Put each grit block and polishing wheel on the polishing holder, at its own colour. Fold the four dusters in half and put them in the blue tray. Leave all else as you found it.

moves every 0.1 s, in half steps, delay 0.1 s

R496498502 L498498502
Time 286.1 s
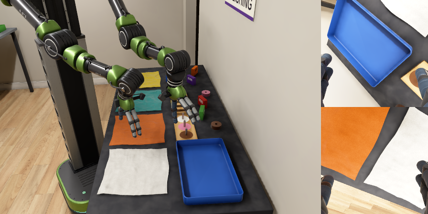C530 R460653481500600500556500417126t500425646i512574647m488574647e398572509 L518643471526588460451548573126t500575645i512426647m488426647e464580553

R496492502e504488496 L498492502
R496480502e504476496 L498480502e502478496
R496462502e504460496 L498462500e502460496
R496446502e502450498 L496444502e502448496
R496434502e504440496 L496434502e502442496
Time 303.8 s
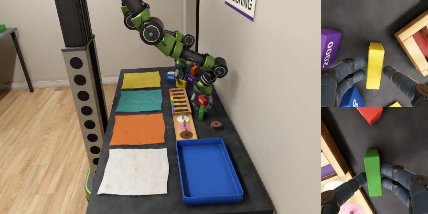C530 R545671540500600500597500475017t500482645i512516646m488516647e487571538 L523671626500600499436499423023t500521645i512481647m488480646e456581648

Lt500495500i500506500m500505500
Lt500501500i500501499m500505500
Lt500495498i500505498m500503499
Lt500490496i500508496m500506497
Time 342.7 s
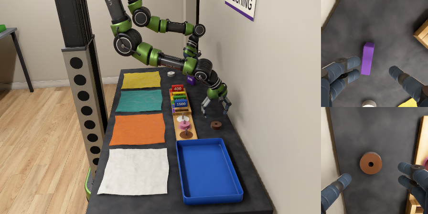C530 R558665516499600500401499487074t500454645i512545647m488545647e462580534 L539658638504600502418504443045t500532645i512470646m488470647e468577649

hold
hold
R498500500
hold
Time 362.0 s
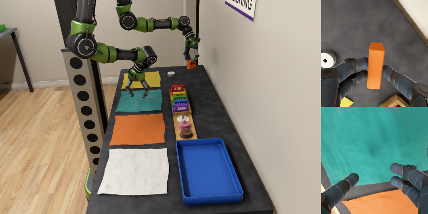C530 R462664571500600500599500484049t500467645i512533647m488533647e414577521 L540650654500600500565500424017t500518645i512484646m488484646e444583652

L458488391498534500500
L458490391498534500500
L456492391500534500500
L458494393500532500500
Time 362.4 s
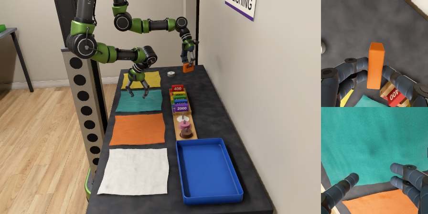C530 R462664571500600500599500484049t500467645i512533647m488533647e414577521 L534648636501600500549500413017t500518645i512484646m488484646e439583650

L458496393500532500500
L458498393498532500500
L458500393498534500500
L458502393498534500500
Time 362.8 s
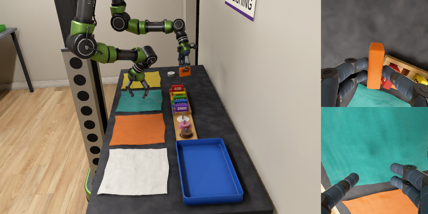C530 R462664571500600500599500484049t500467645i512533647m488533647e414577521 L527648618501600500531500405017t500518645i512484646m488484646e436583650

L458506393498534502500
L458514393498532502500
L459524399498530500500
L468540419498524500500
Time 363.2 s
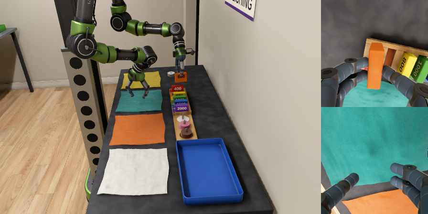C530 R462664571500600500599500484049t500467645i512533647m488533647e414577521 L520650600500600500513500401017t500518645i512484646m488484646e438583649

L478552446498518500500
L486554471
L493546485500506500500
L496530494
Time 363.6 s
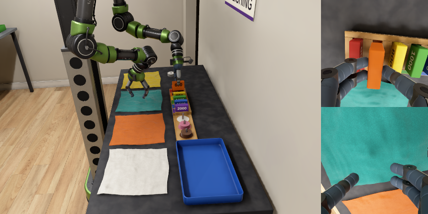C530 R462664571500600500599500484049t500467645i512533647m488533647e414577521 L517659593500600500505500400017t500518645i512484646m488484646e441583647

L498514498
hold
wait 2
L500502500502502500500
L500506500504502500500
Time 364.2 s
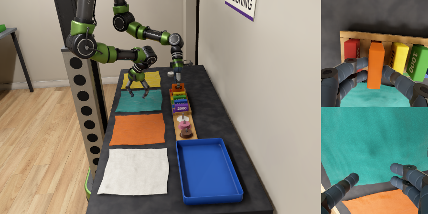C530 R462664571500600500599500484049t500467645i512533647m488533647e414577521 L517661592500600500504500400017t500518645i512484646m488484646e442583647

L500510500
L500512500
L500512500
L498512500
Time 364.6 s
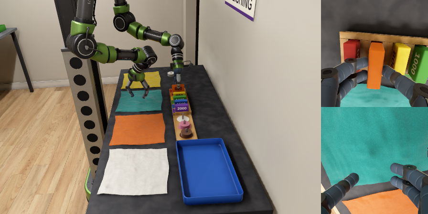C530 R462664571500600500599500484049t500467645i512533647m488533647e414577521 L517663592500600502503502400017t500518645i512484646m488484646e443583646

L498514502
L498514502
L498514500
L498512500
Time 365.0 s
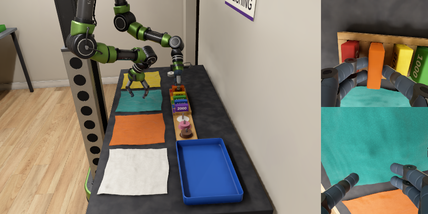C530 R462664571500600500599500484049t500467645i512533647m488533647e414577521 L517665592500600502503502400017t500518645i512484646m488484646e444583646

L498512500
L498512500
Lm500510496
hold
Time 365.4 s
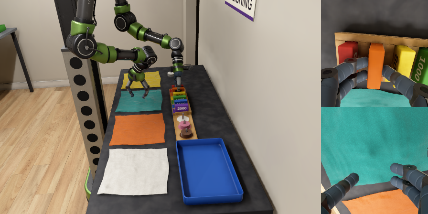C530 R462664571500600500599500484049t500467645i512533647m488533647e414577521 L517667592500600502503502400017t500518645i512484646m488484646e444583646

hold
hold
Lt500495499i500504499m500505499
L498492502t500499500i500501500m500500501
L498476502t500502500i500498500m500498500
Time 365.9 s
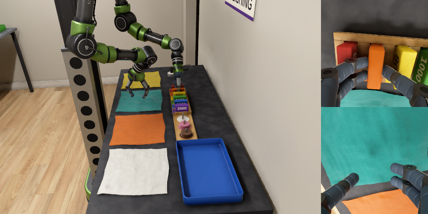C530 R462664571500600500599500484049t500467645i512533647m488533647e414577521 L517668592500600502503502400018t500519645i512484646m488484647e444582646

L498456506498502500500t500502500i500498500m500498500
L496438524498506500500
L492430550498512500500t500499500i500501500m500501500
L490442579498520500500t500508500i500491500m500491500
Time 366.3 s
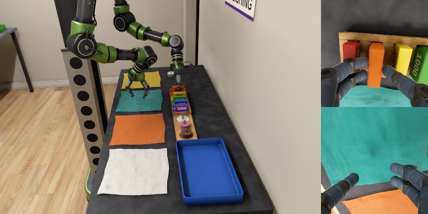C530 R462664571500600500599500484049t500467645i512533647m488533647e414577521 L517660594500600501502501400022t500521645i512482646m488482647e441583648

L486462603500528500500t500517500i500483500m500482500
L486480615500532500500t500525500i500475500m500474500
L485492621500532500500t500519500i500479500
L485498621500532500500
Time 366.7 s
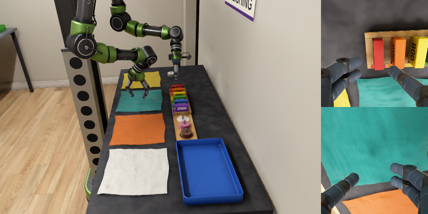C530 R462664571500600500599500484049t500467645i512533647m488533647e414577521 L515654611501600500486500401057t500539646i512464647m488464647e435583650

L485502623502532500500
L485506623502534500500
L485508623504534500500t500501500
L485510623506534498500m500499500
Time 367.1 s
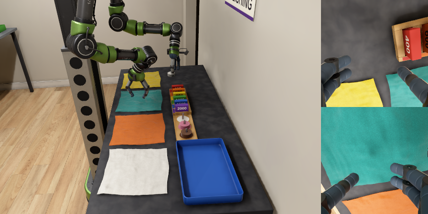C530 R462664571500600500599500484049t500467645i512533647m488533647e414577521 L513654631501600499468500405073t500545645i512455647m488456647e434583650

L485510621512534497500
L485512621519534493500
L485514619521534491500
L485518621519534489500
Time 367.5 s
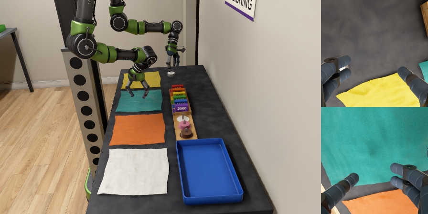C530 R462664571500600500599500484049t500467645i512533647m488533647e414577521 L511656651504600505451507413073t500546645i512455647m488455647e434583650

L485524617515532491500
L486534603508530497500
L492540586504526500500
L495540564500522504500
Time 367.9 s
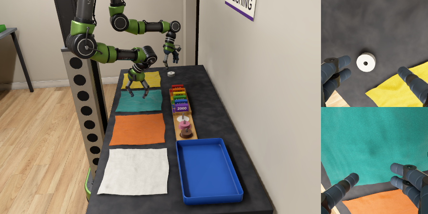C530 R462664571500600500599500484049t500467645i512533647m488533647e414577521 L509660670510599510436514424074t500546645i512455647m488455647e436583651

L497536544496516506500
L498522524
hold
L500502502
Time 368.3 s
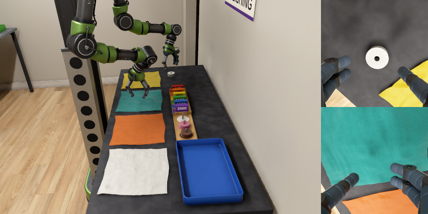C530 R462664571500600500599500484049t500467645i512533647m488533647e414577521 L509666677508599507430511430074t500546645i512455647m488455647e441583653

hold
hold
hold
L498520498493500508500t500498500i500502500m500501500
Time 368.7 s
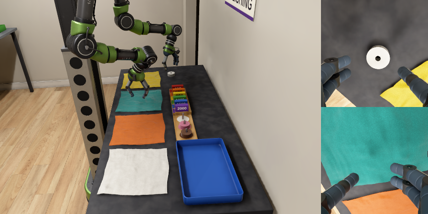C530 R462664571500600500599500484049t500467645i512533647m488533647e414577521 L509666677508599507430511430074t500546645i512455647m488455647e441583653

L498538498489500515500t500493500i500505500m500504500
L498552498487500515500t500497500i500502500m500501500
L498556498491500511500t500493500i500505500m500506500
L496550500t500502500i500499500m500499500
